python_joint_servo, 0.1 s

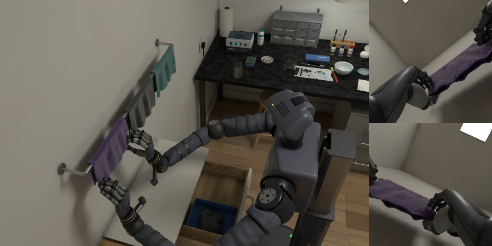R joints 73 -5 -84 51 -101 -74 136, 658 145 533, 78 30 55, -57 -1 82, 35, tips 15 22 124, 21 72 125, 4 72 125, -13 72 122, -27 74 110. L joints 56 50 -60 77 -107 -74 157, 657 346 522, 82 -3 57, 57 6 -82, 24, tips 15 -27 125, 21 -66 126, 4 -67 125, -12 -67 122, -28 -69 109. Torso joints 634. Base. Camera 104 915 1458, 27 -68 -68, -95 -32 -6
right.servo_j([1.282, -0.094, -1.475, 0.895, -1.762, -1.297, 2.369])
right.gripper.move(0.035)
right.move_thumb(0.015, 0.022, 0.124)
right.move_index(0.021, 0.072, 0.125)
right.move_middle(0.004, 0.072, 0.125)
right.move_ring(-0.013, 0.072, 0.122)
right.move_little(-0.027, 0.074, 0.110)
left.servo_j([0.972, 0.876, -1.050, 1.339, -1.873, -1.300, 2.742])
left.gripper.move(0.024)
left.move_thumb(0.015, -0.027, 0.125)
left.move_index(0.021, -0.066, 0.126)
left.move_middle(0.004, -0.067, 0.125)
left.move_ring(-0.012, -0.067, 0.122)
left.move_little(-0.028, -0.069, 0.109)
torso.move(0.634)
base.move(0.000, 0.000, 0.000)

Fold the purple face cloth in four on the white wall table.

right.gripper.move(0.027)
right.move_thumb(0.015, 0.025, 0.124)
right.move_index(0.021, 0.069, 0.125)
right.move_middle(0.004, 0.067, 0.125)
right.move_ring(-0.013, 0.067, 0.122)
right.move_little(-0.027, 0.071, 0.110)
left.gripper.move(0.014)
left.move_thumb(0.015, -0.032, 0.125)
left.move_index(0.021, -0.059, 0.126)
left.move_middle(0.004, -0.062, 0.125)
left.move_ring(-0.012, -0.062, 0.122)
left.move_little(-0.028, -0.064, 0.109)
